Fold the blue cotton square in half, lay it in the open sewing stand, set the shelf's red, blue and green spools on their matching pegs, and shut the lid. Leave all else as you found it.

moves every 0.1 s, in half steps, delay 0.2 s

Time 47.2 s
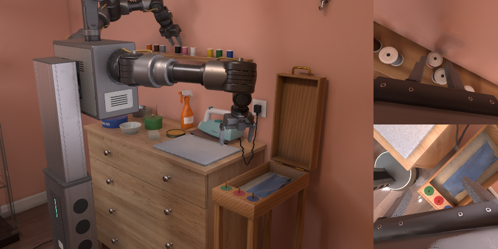C518 R546637616494596528597500523110e539556539 L484556806532578554587499451041e403504753

hold
hold
L498496496500500500486
hold
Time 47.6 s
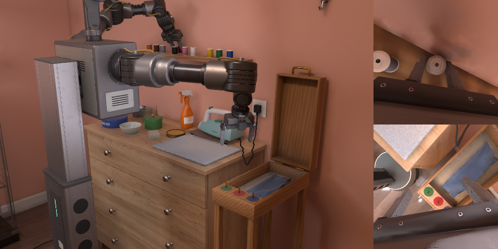C518 R546637617493596527597500523110e539556539 L485561809531578554587500450041e405507754

hold
hold
L498500501
L495484498
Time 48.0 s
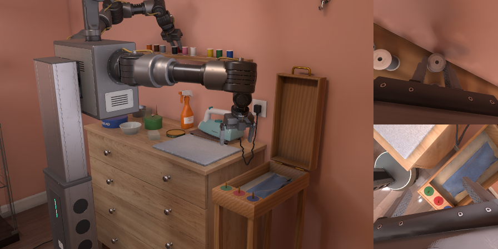C518 R546637616494596528597500523110e539556539 L485560809531578554587500450033e405507754

L488466491500500500490
L471464472
L454478452
L443486444
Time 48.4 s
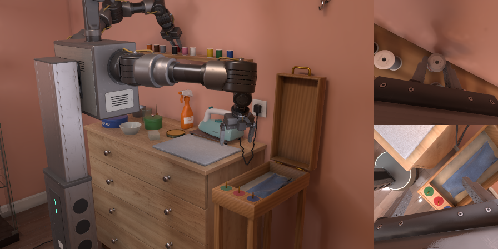C518 R546637617493596528597500523110e539556539 L484557808531578554587500450033e404505753

L442492447e443476503
L455496458e458472493
L471498470e471474488
L487498484e486484491
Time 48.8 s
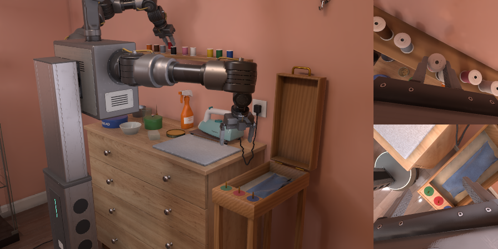C518 R546637616494596528597500523110e539556539 L474553798532578554587500450033e392500755

L496500493
hold
hold
hold
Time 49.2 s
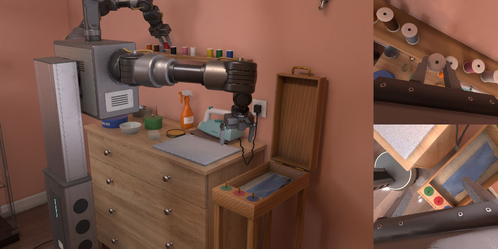C518 R546637616493596528597500523110e539556539 L470553794531578554587500450033e388497753

hold
hold
L497498499
hold
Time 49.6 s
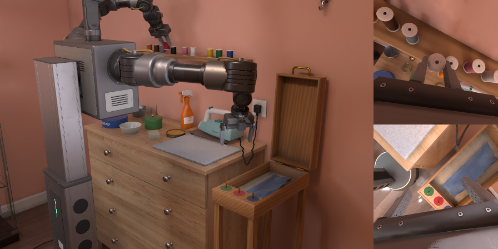C518 R546637616494596528597500523110e539556539 L470553794531578554587500450033e388497753

hold
hold
hold
hold
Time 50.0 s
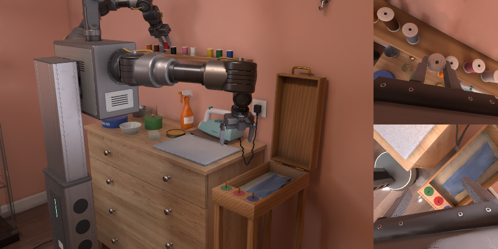C518 R546637616494596528597500523110e539556539 L470553794531578554587500450033e388496753

L483496484
L464494467
L461502439500506500500e459478490
L474520414500514500500e469474485
L509550402499522503500e498490492
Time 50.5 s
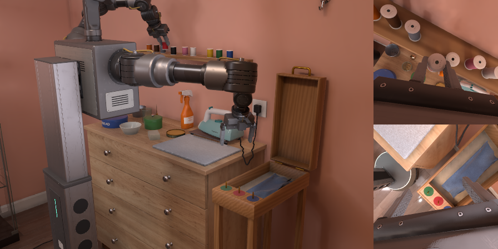C518 R546637616493596528597500523110e539556539 L467553791531578554587500450033e384496753

L544572404499528503500e532518508
L565586410498532501500
L572590414498534501500
L567590418500534500500
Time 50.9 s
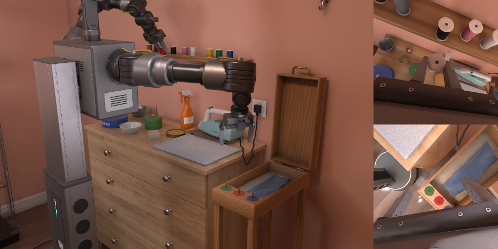C518 R546637616494596528597500523110e539556539 L467561772538578550579500439033e384494752

L564590416499534498500
L560592418499534498500e572548507
L561594419499532498500e575550500
L559596420500532500500
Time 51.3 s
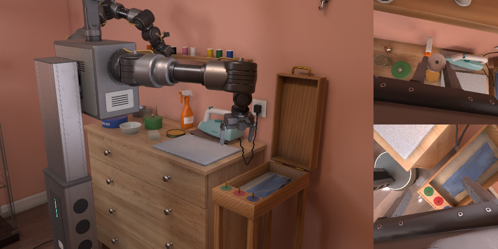C518 R546637616494596528597500523110e539556539 L481580755548578539563501422033e398502754

L557598420500532500500
L553600417500532500500
L549600417499532498500
L544600417499532498500e563582491
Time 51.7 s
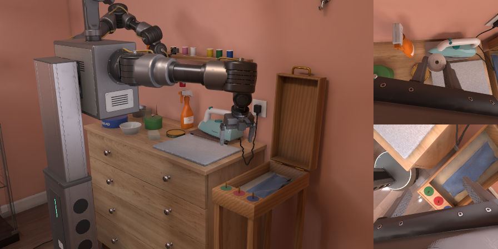C518 R546637616494596528597500523110e539556539 L493599738555579527543501410033e413514754

L540602417501530497500e560584486
L537604417502530499500e559588479
L534604416500530500500e552592479
L532602415500530500500e546592475
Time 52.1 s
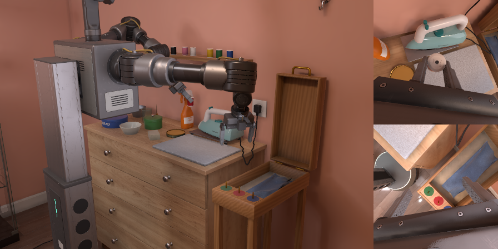C518 R546637616494596528597500523110e539556539 L503620721560578514523500403033e427530752

L529598419499528498500e542592473
L526586427499524498500e539578470
L524572439501522497500
L519552456502516499500
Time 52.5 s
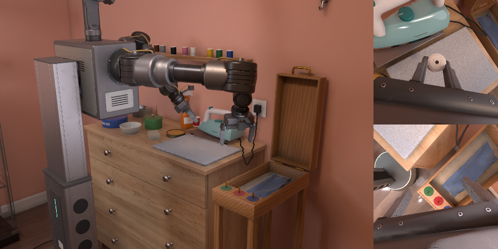C518 R546637616494596528597500523110e539556539 L509641703562579501502500400033e438549746

L513534470500512500500
L509516486
hold
hold
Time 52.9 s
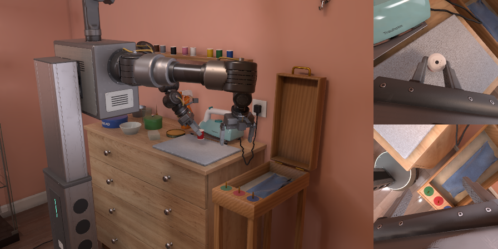C518 R546637616494596528597500523110e539556539 L513653693562578494490500401033e443559741

hold
hold
hold
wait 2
L499500503
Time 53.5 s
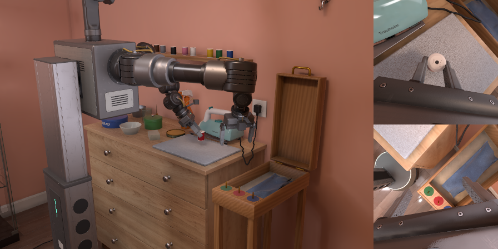C518 R546637616494596528597500523110e539556539 L514654693562578493489500401033e443560741

hold
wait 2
B496500496
B485500483
B470501466
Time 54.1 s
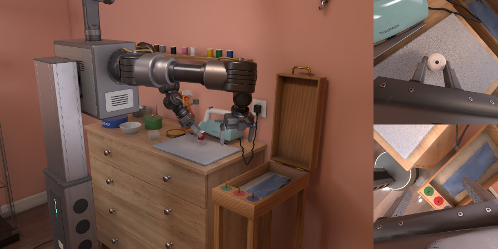C518 R546637616494596528597500523110e539556539 L514654693562578493489500401033e443560741

R492496489 L494494489 B457502450
R489494483 L491490482 B450503441
B446503438
R495496498 L495496498502500499500 B448503443
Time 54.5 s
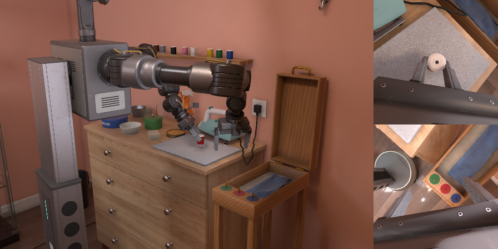C518 R537637597495596527599501514110e521556519 L512655676560579487480499402033e444560729

B456502453
B469501467
L507504510 B485501484
R508504507 L506504508 B501500490
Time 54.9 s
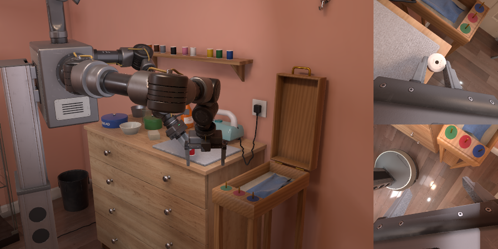C518 R510636558501596529600500496110e484556486 L500653640558578478463501407033e445560706

B515500480
L506506503 B528499463
R505502497 B538499448
L505502493 B544498439
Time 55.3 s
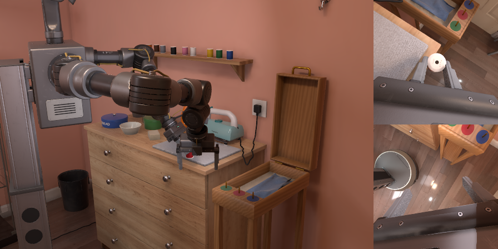C518 R507636551503596528600500491110e477556480 L501653634557578474458501409033e449560701

B546498435
B544498437
B538498446
B529499459
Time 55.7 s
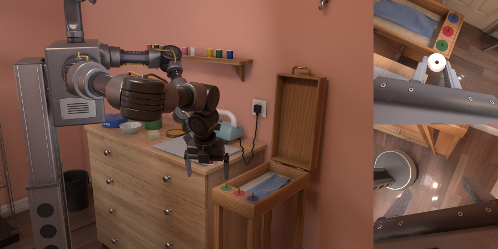C518 R515637532507596527596500474110e471556468 L523654615551578465443500418033e483560691

L495496503 B517500478
hold
R494496506 L494494506
L494496506
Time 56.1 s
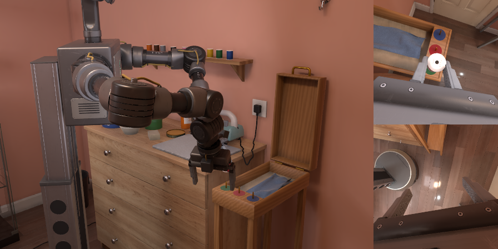C518 R518637518511596526592500462110e466556461 L536654599546579459433500426033e506560680

hold
hold
hold
hold
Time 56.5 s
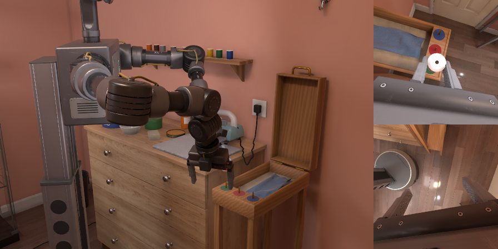C518 R517636519511596526592500462110e466556461 L535653600547578459433501426033e506560680

hold
L512506489
L527516474
L538524461
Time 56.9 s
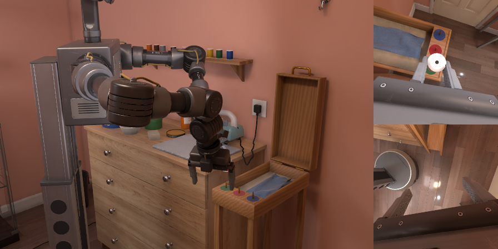C518 R517637519511596526592500462110e466556461 L535654600546578459433501426033e506560680

L541524458
L536522465
L525520475
L517522484497500499500
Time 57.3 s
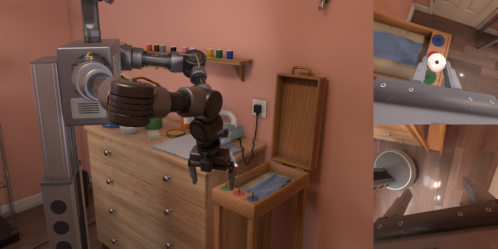C518 R517637519511596526592500462110e466556461 L543658593546579459433500426033e506565673

L509524491
L504524498
L502524499
L500526500e494532506
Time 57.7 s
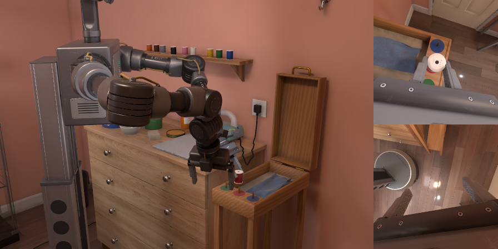C518 R517637519511596526592500462110e466556461 L547663589546578458433500426033e505570668

L498526501e493534508
L499526503e494528501
L497528504e494522494
L496526502e494518494
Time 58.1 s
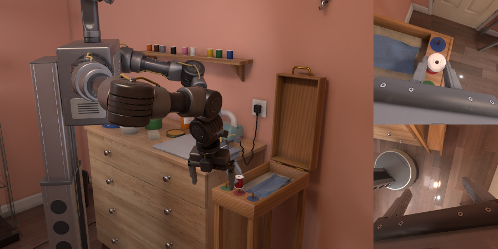C518 R517637519511596526592500462110e466556461 L547668589547578458433500426033e504576669

L496522502e495516496
L496514502e497510495
Le499504498
hold
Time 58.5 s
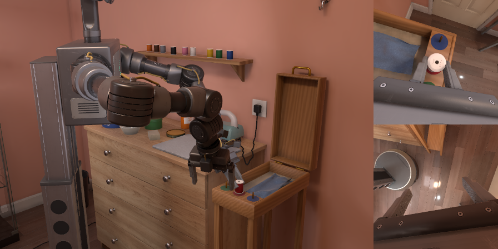C518 R517637519511596526592500462110e466556461 L547673589547578458433500426033e502580668

hold
L496500502501502502517
hold
hold
hold
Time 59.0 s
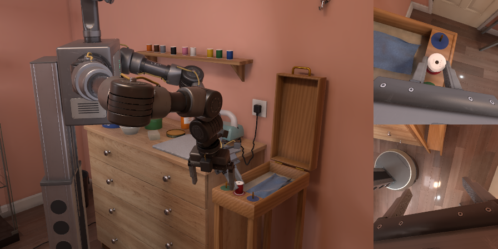C518 R517637519511596526592500462110e466556461 L547674589546578458433500426033e502580667

L497490504
L491472509
L481446519
L469420528500498500500
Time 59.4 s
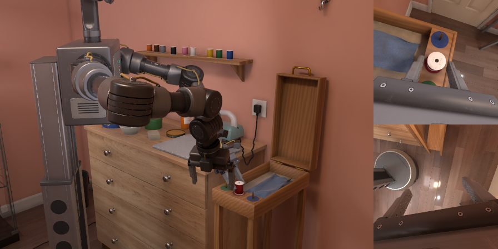C518 R517637519511596526592500462110e466556461 L546673589546578458432500426050e502580668

L464396538499496498500
L460382549499494498500
L462378561501488497500e503400557
L467380570501480497500e496394548
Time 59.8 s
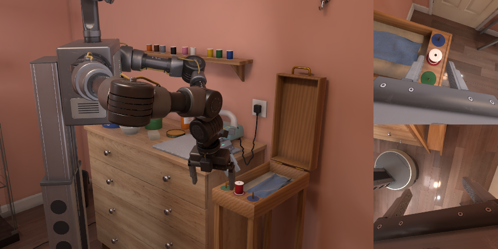C518 R517637519511596526592500462110e466556461 L541658595547578458434500425050e505568677

L472386579500474496500e490394541
L476388590500468496500
L479394600500462496500
L484400606502456495500
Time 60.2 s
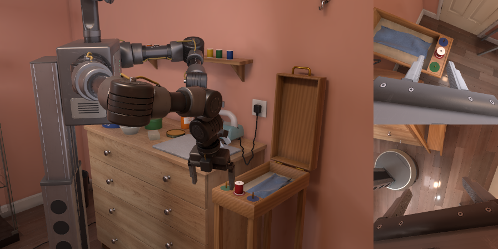C518 R517637519511596526592500462110e466556461 L534634608554576464443501418050e505548688

L485404612502454495500e467380497
L486406614502452495500e459380495
L486408619502452495500e449384502
L486408619503454496500e434378504
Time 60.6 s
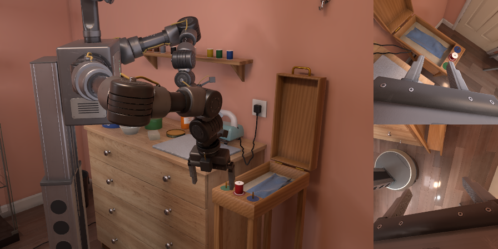C518 R517637519511596526592500462110e466556461 L530613630565574481469503405050e500525692

L486408621504456498500e423382521
L485408619502458499500e419402544
L486408619500460500500e416426568
L488406618498464501500e410440582
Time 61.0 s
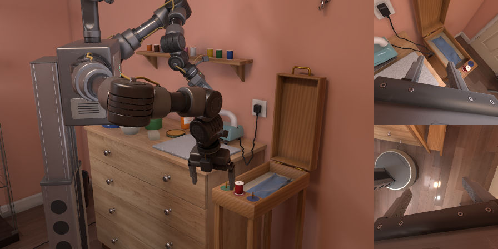C518 R517637519511596526592500462110e466556461 L527594654570572503500504400050e487501695

L490408617499468503500e406458591
L494406616499470503500e403472595
L501410615497474504500e409488592
L510412615497478504500e417500586
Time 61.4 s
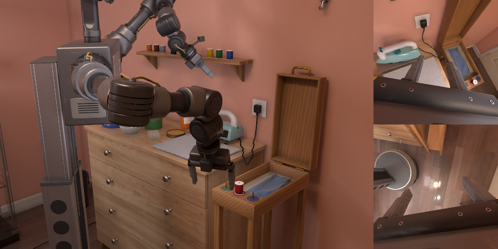C518 R517637519511596526592500462110e466556461 L525575677567572519524503403050e469489711

L524422617496482502500e433514574
L542434616496486502500e452524562
L557454606496490502500e478526544
L565476588498494501500
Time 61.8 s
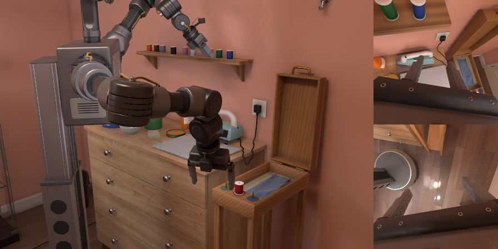C518 R517637519511596526592500462110e466556461 L526557701561574527539501408050e451489729

L560492565
L548500542
L531502524
L514502509
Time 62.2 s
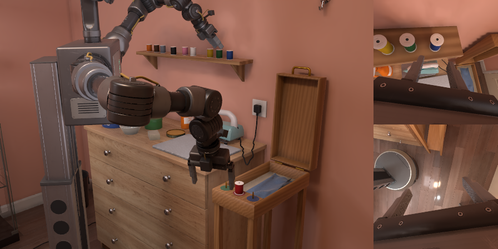C518 R517637519511596526592500462110e466556461 L538551719559576528543500410050e450494736

hold
L499500498500500500500
hold
hold
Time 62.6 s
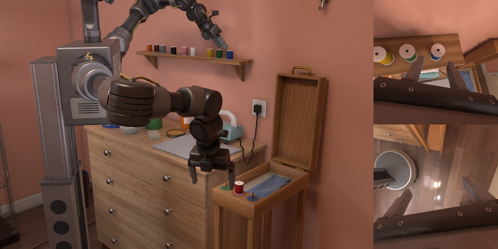C518 R517637519511596526592500462110e466556461 L542551723559575529543500410050e451496737

hold
hold
L513512507500506500500
L527522513500514500500
L536534517500514500500
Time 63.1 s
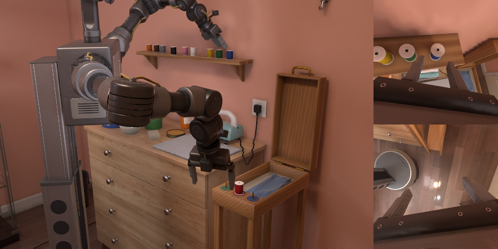C518 R517637519511596526592500462110e466556461 L543551722559575528543500410050e451496737

L535538515
L530534513500504500500e523534513
L524526507e520532512
L519522506e514522506
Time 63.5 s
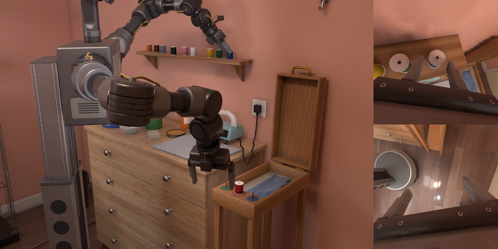C518 R517637519511596526592500462110e466556461 L550558726561576524536500407050e454501739

L514518506
L508512502
L503506501
L500500500
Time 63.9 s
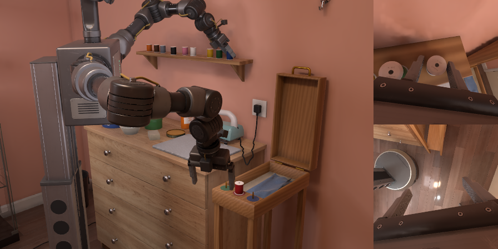C518 R517637519511596526592500462110e466556461 L553563727561576523536500407050e458506740

L498498501499500498478
hold
L500500500500500500500
hold
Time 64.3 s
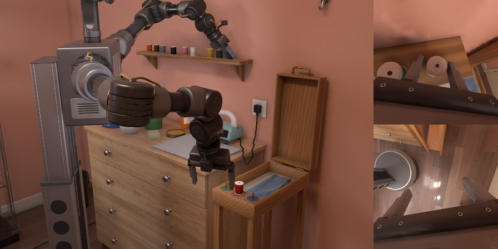C518 R517637519511596526592500462110e466556461 L553563727561575523536500407050e458506741

hold
hold
L499496498
L495480496500500500490
L490464490
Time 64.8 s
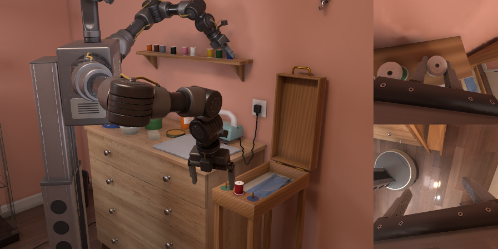C518 R517637519511596526592500462110e466556461 L554563727561575523536500407033e458506741

L471466472
L452476453
L443486444
L445492448
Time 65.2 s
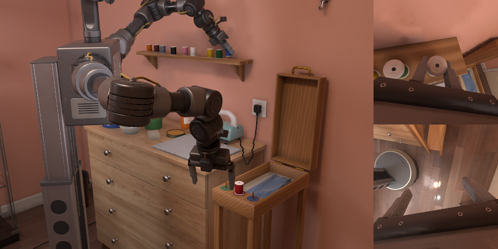C518 R517637519511596526592500462110e466556461 L551558724561575523535500407033e457503740

L458496459e488476491
L471498470
L484500483
hold
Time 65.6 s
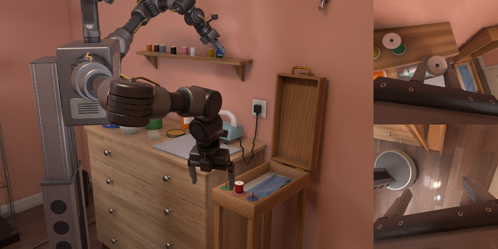C518 R517637519511596526592500462110e466556461 L540555714562575524536500407033e453499738

hold
hold
L502516483500506500500
L505534459500512500500
